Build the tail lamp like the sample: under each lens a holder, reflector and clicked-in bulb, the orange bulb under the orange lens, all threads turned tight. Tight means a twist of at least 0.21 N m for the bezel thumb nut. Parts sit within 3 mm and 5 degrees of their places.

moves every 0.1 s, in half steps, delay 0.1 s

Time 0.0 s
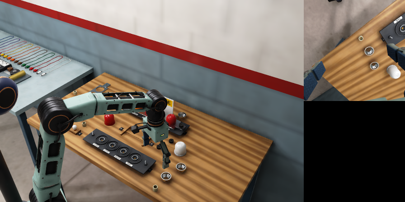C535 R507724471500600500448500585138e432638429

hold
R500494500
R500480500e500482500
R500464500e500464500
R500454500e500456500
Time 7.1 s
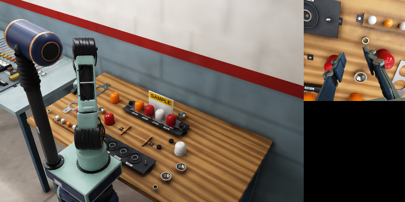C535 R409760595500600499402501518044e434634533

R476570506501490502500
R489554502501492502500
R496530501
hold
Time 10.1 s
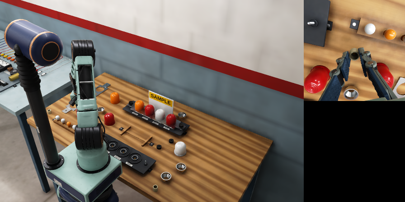C535 R405773592500600501401500511023e430639540

R558454430
R561466427
R564478425
R564492425
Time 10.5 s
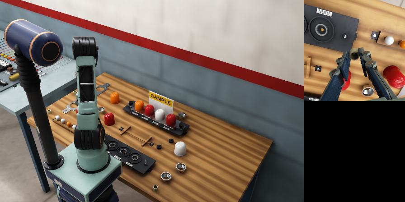C535 R418763576499600501401499511023e437628523

R563502426
R554520434
R545534445
R528540468
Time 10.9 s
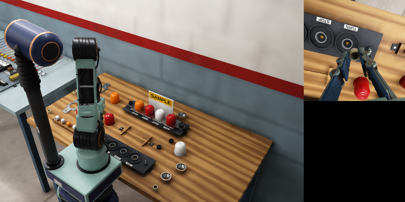C535 R431767559499600500401499511023e441623512

R512536487
R503522495
hold
hold
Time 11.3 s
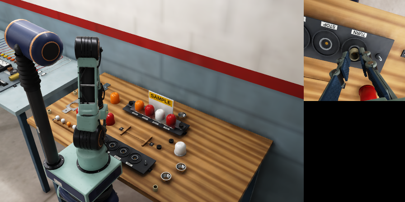C535 R433772558500600500401500510023e442625516

hold
R501502504
R502504506
R501506504
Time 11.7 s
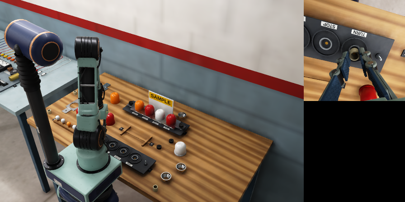C535 R433772558500600500401500510023e442625516

R500508500
R500510500
R500514500
R500516500
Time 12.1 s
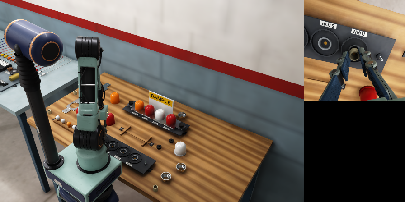C535 R433774558500600500401500511023e442626518

R500516500
R499514498
R500510500
hold
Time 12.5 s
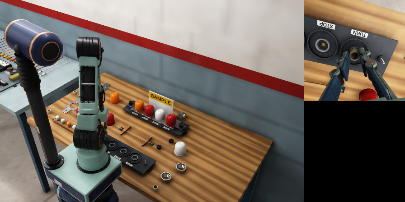C535 R433777558500600500401500510023e442628522

hold
R500502500500500500513
hold
hold
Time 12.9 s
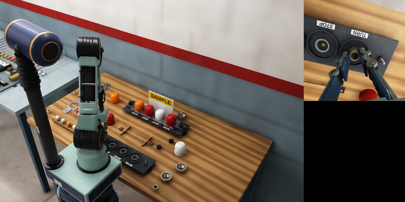C535 R433778558500600500401500511030e442628522

hold
R503484500
R507458505500502500500
R523438511500504500536
